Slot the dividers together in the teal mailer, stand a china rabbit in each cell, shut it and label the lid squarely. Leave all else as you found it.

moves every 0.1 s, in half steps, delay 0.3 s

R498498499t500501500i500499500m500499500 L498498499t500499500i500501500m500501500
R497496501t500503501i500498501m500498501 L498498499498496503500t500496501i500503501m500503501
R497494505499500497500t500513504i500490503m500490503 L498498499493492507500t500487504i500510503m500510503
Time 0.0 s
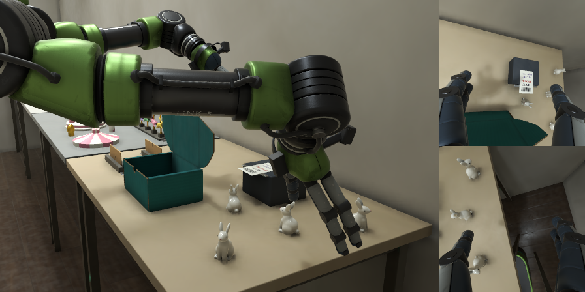C515 R537568398531592524537512408126t500425646i512574647m488574647e442504356 L506540510554584504547474415126t500575645i512426647m488426647e400499468

R494492508501500496500t500503500i500499500m500499500 L498498499490488510500t500497501i500501501m500501501
R492492512502502494500t500510503i500492502m500492502 L498498499488486511500t500489503i500509502m500509502
R492490512502502494500t500497497i500501498m500501498 L498498499488484514500t500502497i500500498m500500498
R492490512502502494500t500500498i500499498m500499498 L500496500488484514500i500501498m500501498
R493490510i500500498m500500498 L500496500488484514500t500503497i500499498m500499498
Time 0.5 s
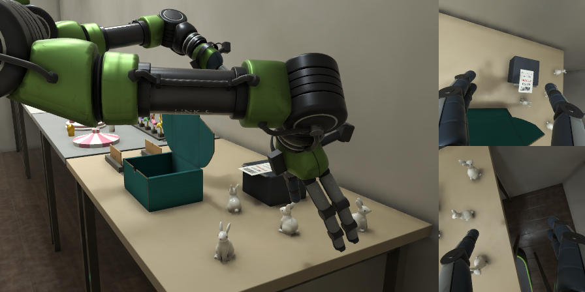C515 R537567399533591524537511408118t500433648i512568648m488568648e440504356 L506540510550587503553473419119t500567648i512431648m488431648e401499468

R490492510501500496500t500502499i500498499m500498499 L500498500489484512500t500498499i500502499m500502499
R490490510502500494500t500504500i500496500m500496500 L500498500488484514500t500495500i500504500m500504500
R490490510502500494500t500504500i500495500m500495500 L500498500488484514500t500495500i500504500m500504500
R492490512502500494500t500504500i500495500m500495500 L500498500488484514500t500495500i500504500m500504500
R492490512501500496500t500504500i500496500m500496500 L498498499489484512500t500495500i500504500m500504500
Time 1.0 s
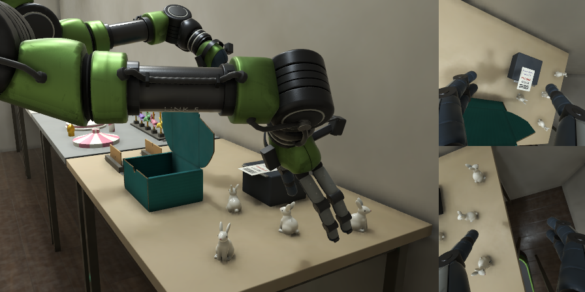C515 R535565402537590525537510408112t500435646i512565647m488565647e437504356 L506540509541591501564472429112t500565646i512436647m488436647e403498469

R493490510501502496500t500504500i500495500m500495500 L498498499489484512500t500495500i500504500m500504500
R492492509502502494500t500505500i500495500m500495500 L498498499489484512500t500495500i500504500m500504500
R490492510502500494500t500511500i500488500m500488500 L500498500488484514500t500495500i500504500m500504500
R490490510500500493500t500511500i500488500m500488500 L500498500488484514500t500495500i500505500m500505500
R494492508t500511500i500488500m500488500 L500498500490484515500t500495500i500504500m500504500
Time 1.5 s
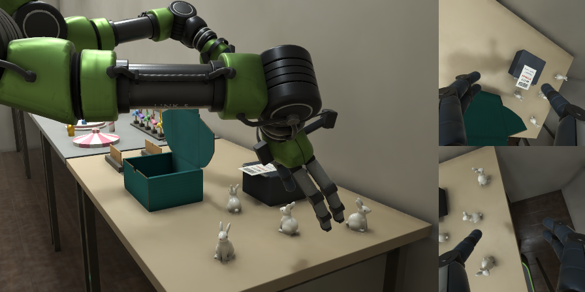C515 R534563404540588525536510407099t500441646i512557647m488557647e435504355 L506540510532595497575473439099t500558646i512441647m488441647e405497471

Rt500511500i500488500m500488500 L500498500491484513500t500495500i500505500m500505500
R496498502t500511500i500488500m500488500 L500498500491484513500t500495500i500505500m500505500
R497498501t500511500i500488500m500488500 L498498499488484514500t500495500i500505500m500505500
Rt500512500i500488500m500488500 L498498499488484514500t500495500i500505500m500505500
Rt500504499i500497499m500497499 L500498500488484514500t500495500i500505500m500505500
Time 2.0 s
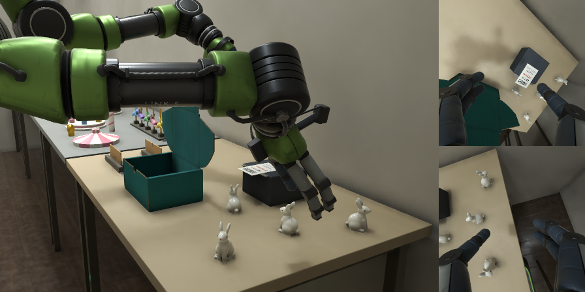C515 R533562406543587525537508407065t500458646i512540647m488540647e433504355 L506540510523597493584477450085t500550646i512448647m488448647e408496472

Rt500515497i500489498m500489498 L500498500490484515500t500495500i500505500m500505500
Rt500503500i500498500m500498500 L500498500490484515500t500495500i500505500m500505500
Rt500514497i500489498m500489498 L498498499488484514500t500495500i500505500m500505500
Rt500500501i500500501m500500501 L500498500489484512500t500495500i500506500m500506500
Rt500497501i500501501m500501501 L500498500489484512500t500488500i500512500m500512500
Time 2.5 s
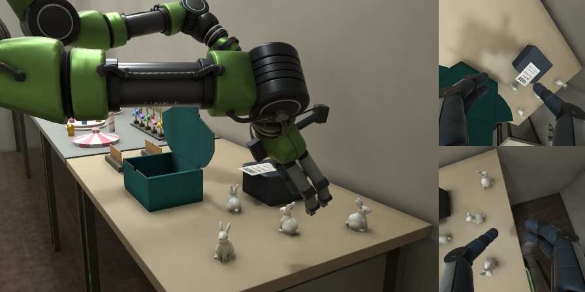C515 R533562406543587525537508407037t500473644i512527646m488527646e433504355 L506540510514598487591482462071t500543646i512455647m488455647e411494474

Ri500504501m500504501 L498498499489484512500t500489500i500512500m500512500
L497498501492488512500t500495500i500511500m500511500
L497498501t500496500i500505500m500505500
Lt500495499i500503499m500503499
L498498499t500488497i500507498m500507498
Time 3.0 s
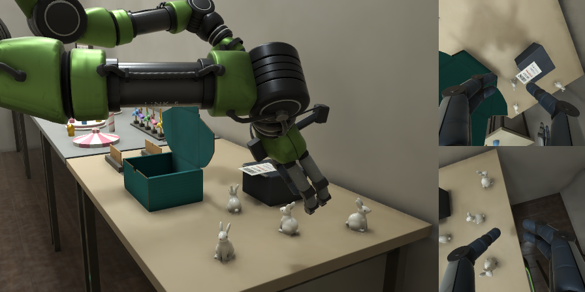C515 R533562406543587525537508407039t500471646i512527646m488527646e433504355 L506540510507598480596488474046t500531646i512468647m488468647e414492476

Lt500499500i500501500m500501500
Lt500503501i500500501m500500501
hold
hold
R498498499 L497498498
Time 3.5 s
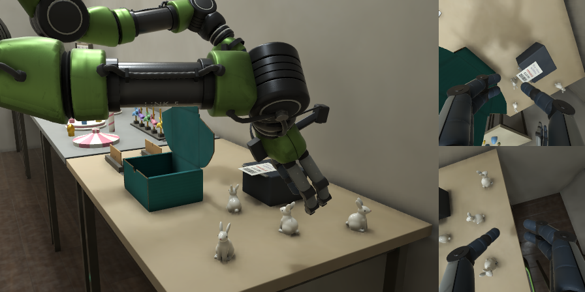C515 R533562406543587525537508407040t500471646i512528646m488528646e432504355 L506540510505598480596489475037t500526645i512472646m488472646e415492476

hold
hold
R497498498
hold
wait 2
B501501501
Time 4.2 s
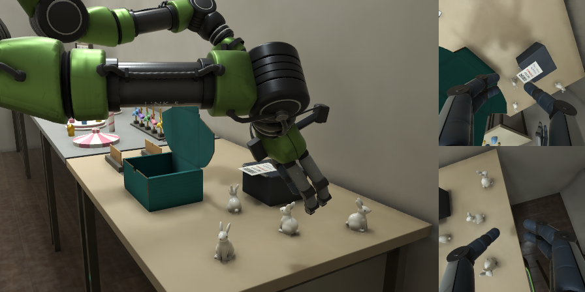C515 R533562406543587525537508407040t500471646i512528646m488528646e432504355 L506540510505598480596489475040t500529646i512472647m488472647e415492476

B507505506
B519511516
B531519526
B541526534
B546530539
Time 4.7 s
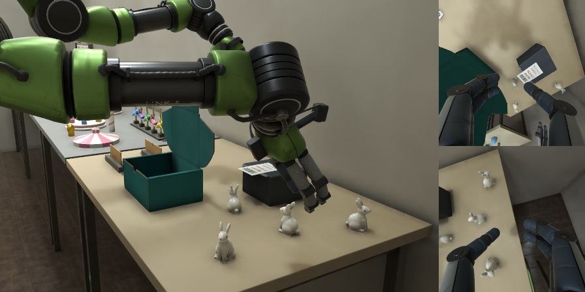C515 R534562411542587526538509408040t500471646i512528646m488528646e435504359 L504539514506598481597489477040t500529646i512472647m488472647e415492480

B548531541
B546529539
B540526534
B530519527
B518512517
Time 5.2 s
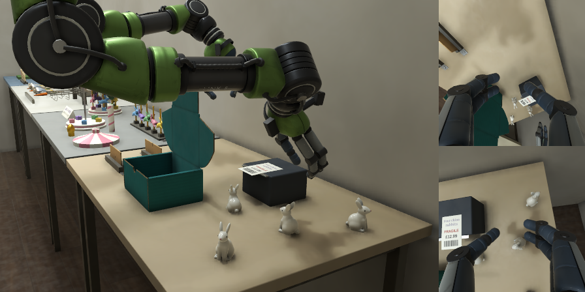C515 R543562458538587531551508414040t500471646i512528646m488528646e451504391 L499541557508598480599490490040t500529646i512472647m488472647e414492508

hold
hold
hold
hold
hold
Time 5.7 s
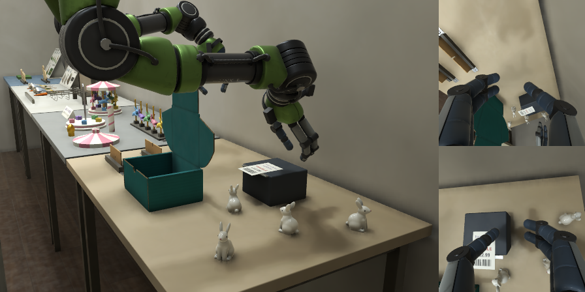C515 R543562475537587533555508417040t500471646i512528646m488528646e455504403 L494540571510598481599489496040t500529646i512472647m488472647e412492518

hold
hold
hold
hold
hold
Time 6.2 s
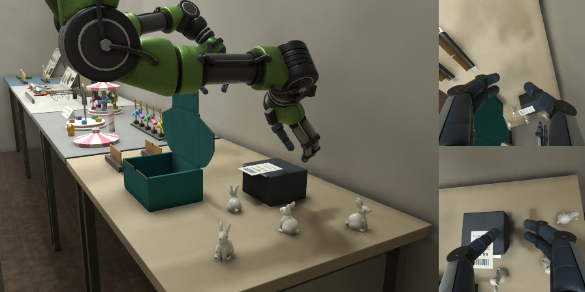C515 R543562475537587533555508417040t500471646i512528646m488528646e455504403 L495540571509598481599490496040t500529646i512472647m488472647e413492519

hold
hold
hold
L478512500493496500500t500499500i500501500m500501500
L455528498486490500500t500493498i500506499m500506499
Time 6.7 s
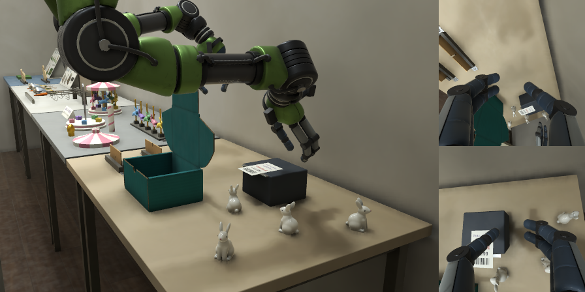C515 R543562474537587533555509417040t500471646i512528646m488528646e455504403 L494540570510598481599489496040t500529646i512472647m488472647e412492518

L425550497476482500500t500496500i500504500m500504500
L405564497468474500500t500495499i500504499m500504499
L391574500466470501500t500487496i500511497m500511497
L385578501466468501500t500496500i500505500m500505500
L384580500464468502500
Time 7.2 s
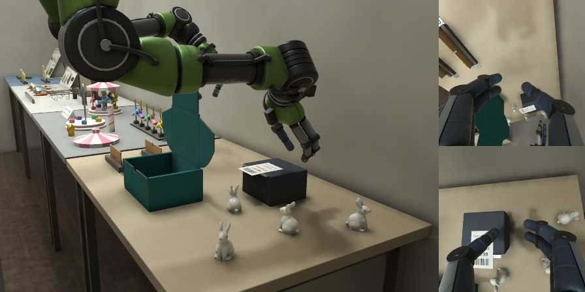C515 R543562475537587533555509417040t500471646i512528646m488528646e455504403 L485546570511595471599490505032t500524645i512476646m488476646e407494517

L383580497464468502500t500499500i500502500m500502500
L383580497466468503500t500501502i500500501m500500501
L384580495468468505500t500494499i500505499m500505499
L399576496469468506500t500502501i500499501m500499501
L417570494472472505500
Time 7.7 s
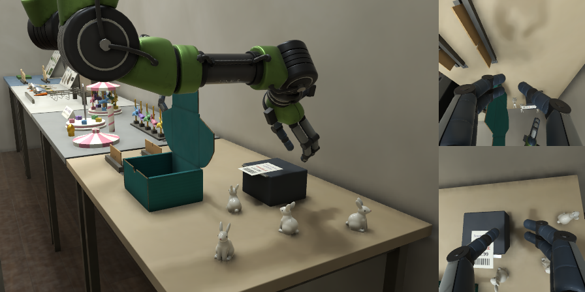C515 R543562475537587533555508417040t500471646i512528646m488528646e455504403 L461563570520585451595495530019t500518644i512482646m488482646e396498516

L447568495482480505500
L473566496
L491562499
L497554498
L498534499
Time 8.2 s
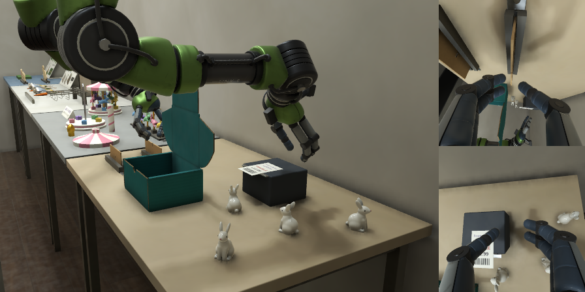C515 R543562475537587533555508417040t500471646i512528646m488528646e455504403 L446578569527576441588504547021t500520645i512481647m488481647e392497519

hold
hold
hold
hold
hold
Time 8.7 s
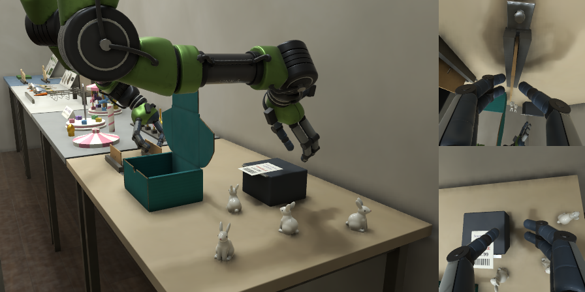C515 R543562475537587533555508417040t500471646i512528646m488528646e455504403 L445585569527576441588505547021t500520645i512481647m488481647e393495524

hold
L501498498t500498500i500502500m500502500
Li500503499m500503499
L500498500i500503500m500503500
L500498500t500496500i500505500m500505500
hold
Lt500496500i500505500m500505500
Lt500496500i500505500m500505500
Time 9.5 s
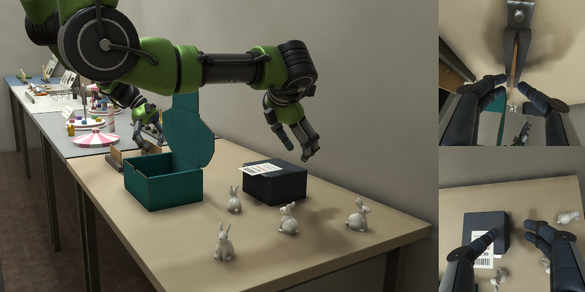C515 R543562475537587533555508417040t500471646i512528646m488528646e455504403 L446585569527577442588505547017t500518645i512484646m488484646e393495524

Lt500496500i500505500m500505500
Lt500496500i500505500m500505500
Lt500496500i500505500m500505500
Lt500496501i500505500m500505500
Lt500499499i500502499m500501499
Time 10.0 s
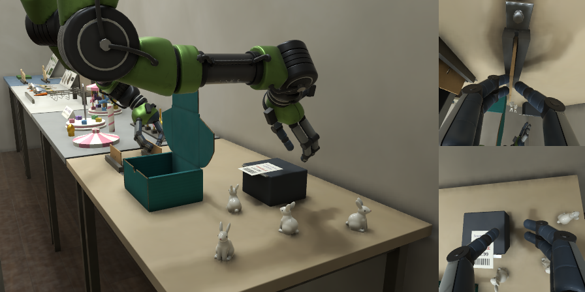C515 R543562475537587533555508417040t500471646i512528646m488528646e455504403 L446585569527577442588505547004t500512645i512491647m488491647e393495524

Lt500496498i500504498m500504498
Lt500492495i500507496m500506496
Lt500490495i500508496m500507496
L499496497m500508497
L499482497
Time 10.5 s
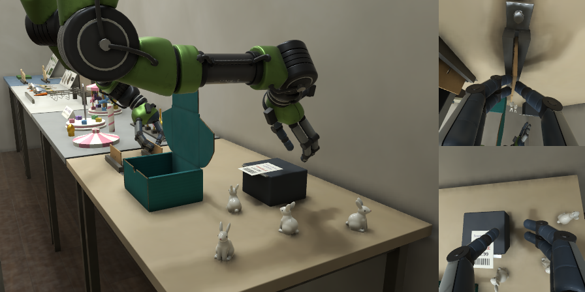C515 R543562475537587533555508417040t500471646i512528646m488528646e455504403 L446585569527577442588505547000t500510645i512493647m488494646e393495524

L501464496
L511448488i500508497
L519440479
L529450469
L531466466
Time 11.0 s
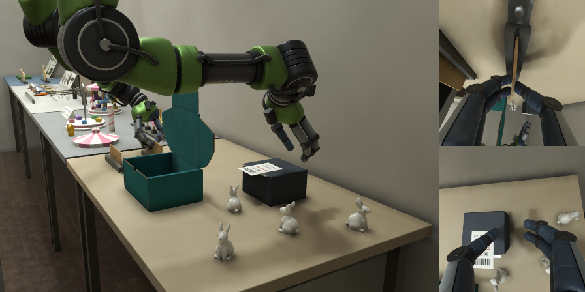C515 R543562475537587533555508417040t500471646i512528646m488528646e455504403 L446581569527577442588505547000t500509644i512494646m488494646e392497520

L524482473
hold
L505498493498500499500
hold
hold
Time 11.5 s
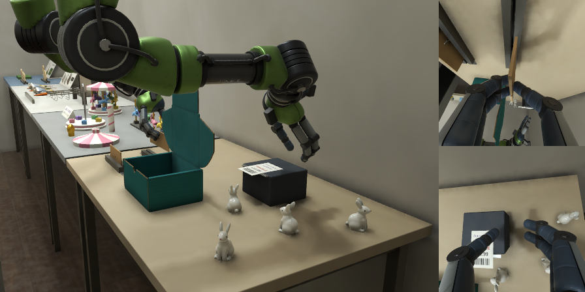C515 R543562475537587533555508417040t500471646i512528646m488528646e455504403 L451574563527577442588505547000t500509644i512494646m488494646e392499512

L498498499
R499494497 L498494499
R499482497e502482501 L498480499e501482503
R498462499e502464501 L498462499e502464501
R498446499e502450501 L498446499e500448500
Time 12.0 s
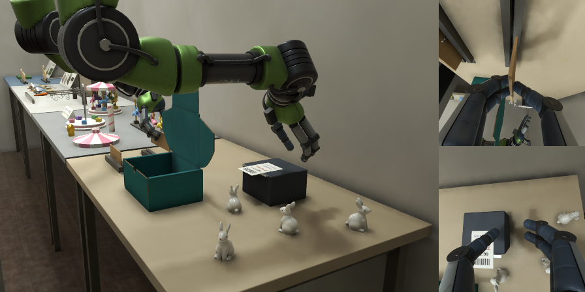C515 R543562475537587533555508417040t500471646i512528646m488528646e455504403 L452574563527576441588505547000t500509644i512494646m488494646e392499513

R498440499e502446501 L498440499e500446500
R498446499e502446501 L499444497e502446501
R499460497e502454501 L499458497e502452504
R499478497
hold
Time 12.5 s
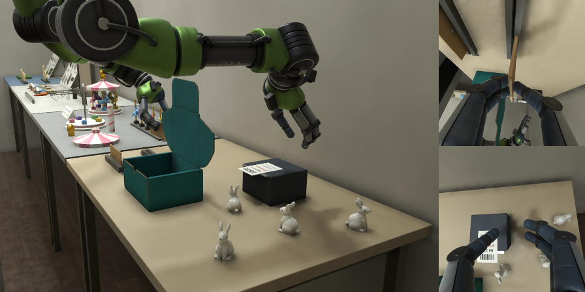C515 R543552475537587533555508417040t500471646i512528646m488528646e455495403 L451565563527576441588505547000t500509644i512494646m488494646e391491512

hold
hold
R498498499 L486498478500504500500
L471496454497508501500
L458492420497510501500
L453486395496510499500
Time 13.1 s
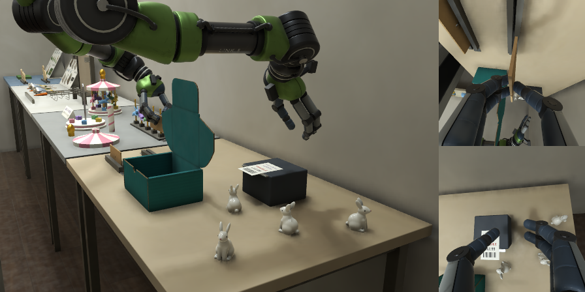C515 R543550475537587533555508417040t500471646i512528646m488528646e455492403 L452562563527576441588505547000t500509644i512494646m488494646e391487512

L460482375
L471480366497506501500
L487478360
L500480359
L516484360
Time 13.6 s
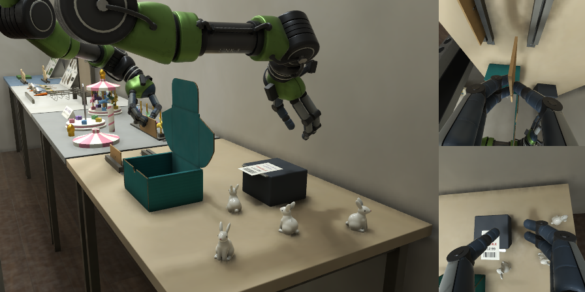C515 R543549475537587533555508417040t500471646i512528646m488528646e455492403 L444560545523575438591506541000t500509644i512494646m488494646e384491492

L529490362498498499500
L545498368498496499500
L557506374500494500500
L570520388501494498500
L576530404501492498500
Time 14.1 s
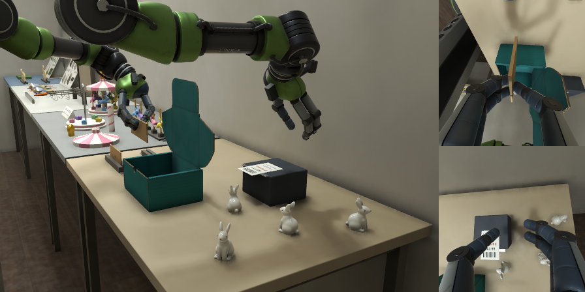C515 R543550474537587533555508417040t500471646i512528646m488528646e455492403 L446557516522575438591507540000t500509644i512494646m488494646e372490472

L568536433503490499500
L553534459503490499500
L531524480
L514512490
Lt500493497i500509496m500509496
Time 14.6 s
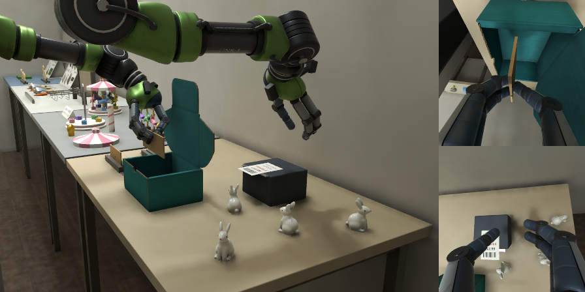C515 R543550475537587533555508417040t500471646i512528646m488528646e455492404 L460562496525576440589507545000t500509644i512494646m488494646e365490474

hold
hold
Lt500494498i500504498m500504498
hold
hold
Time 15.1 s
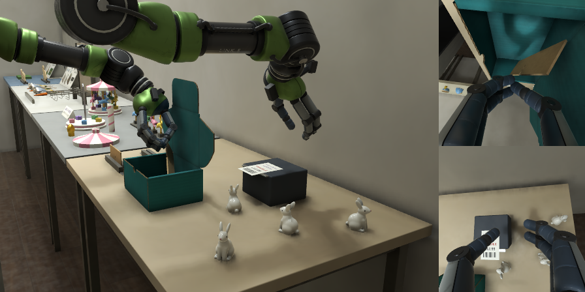C515 R543549474537587533555508417040t500471646i512528646m488528646e455492403 L463564494526576441588506547000t500506643i512498645m488498645e365490475

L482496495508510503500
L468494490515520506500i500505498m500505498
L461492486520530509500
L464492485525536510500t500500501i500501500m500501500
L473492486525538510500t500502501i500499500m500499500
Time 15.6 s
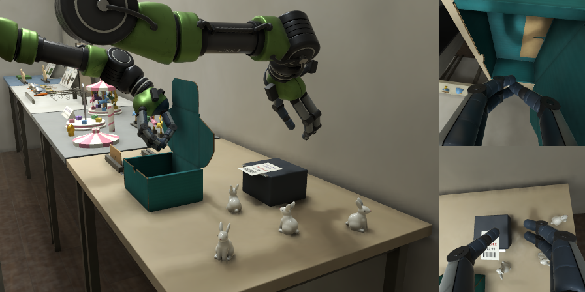C515 R543550475537587533555508417040t500471646i512528646m488528646e455492403 L462564494524578442589506545000t500505643i512497645m488497645e364490474

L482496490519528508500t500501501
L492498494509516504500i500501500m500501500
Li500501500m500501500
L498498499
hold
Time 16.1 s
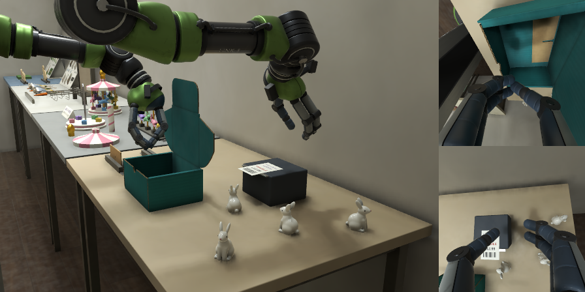C515 R543550474537587533555508417040t500471646i512528646m488528646e455492403 L456563491507587452597506524000t500506644i512496645m488496646e362489475

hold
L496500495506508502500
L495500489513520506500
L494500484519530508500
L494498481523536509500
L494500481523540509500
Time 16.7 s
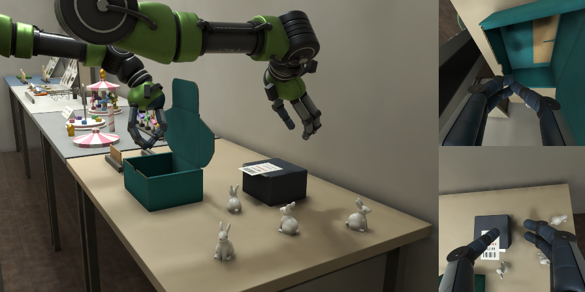C515 R543550475537587533555508417040t500471646i512528646m488528646e455492403 L455563491504588453598507521000t500506644i512496646m488496646e362489475

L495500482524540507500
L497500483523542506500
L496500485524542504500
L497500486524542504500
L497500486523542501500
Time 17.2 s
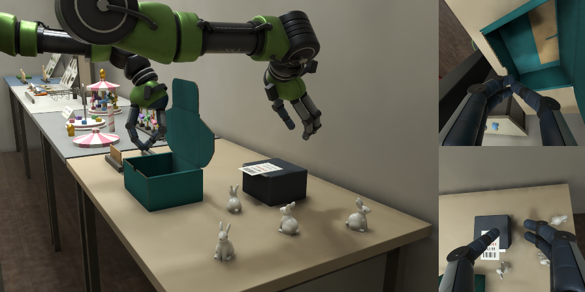C515 R543550475537587533555508417040t500471646i512528646m488528646e455492403 L454563488488594469599511496000t500506644i512496646m488496646e363490479

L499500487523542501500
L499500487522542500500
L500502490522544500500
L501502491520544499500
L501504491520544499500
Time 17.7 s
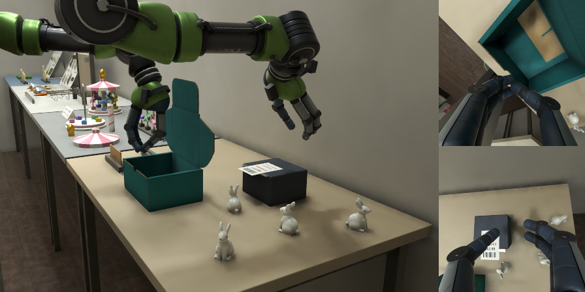C515 R543550474537587533555508417040t500471646i512528646m488528646e455492403 L454564486480598491594516469000t500506644i512496646m488496646e365490482

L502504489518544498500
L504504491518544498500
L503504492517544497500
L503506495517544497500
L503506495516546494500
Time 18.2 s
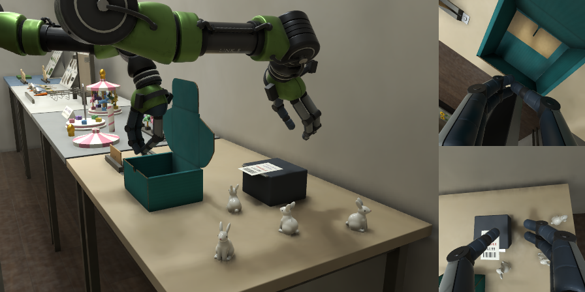C515 R543550474537587533555508417040t500471646i512528646m488528646e455492403 L454565485481597512580522444000t500506644i512496646m488496646e366491484

L507508497516546494500
L507508497515546496500
L510510500515546496500
L512512501515546496500
L512516504515546496500
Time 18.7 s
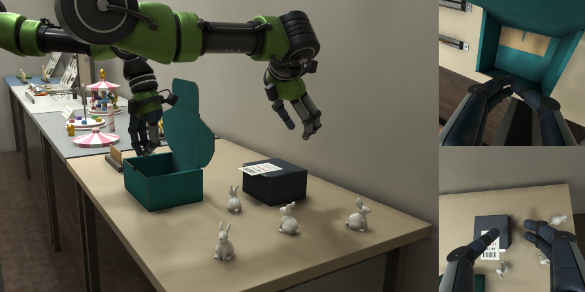C515 R543550474537587533555509417040t500471646i512528646m488528646e455492403 L456566484490595528558529424000t500506644i512496646m488496646e366491486

L514518507513546495500
L518524512513546495500
L522530518512546496500
L521536522512540496500
L522536525509532497500
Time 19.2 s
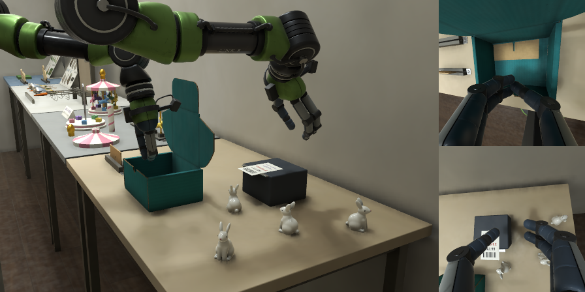C515 R543550475537587533555509417040t500471646i512528646m488528646e455492403 L459569485505592539532536412000t500506644i512496646m488496646e368491486

L515528520507520497500
hold
L501506503501504498500
hold
hold
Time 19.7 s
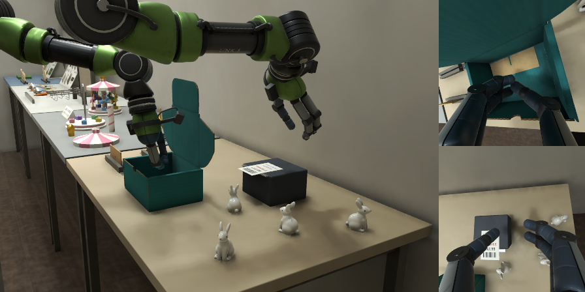C515 R543550475537587533555508417040t500471646i512528646m488528646e455492403 L464576490517589543511542410000t500506644i512496646m488496646e371491485

hold
Lt500498500i500501500m500501500
Lt500492500i500499502m500502500
Lt500473496i500499505m500498506
Lt500462490i500498507m500490509
Lt500460484i500498506m500497507
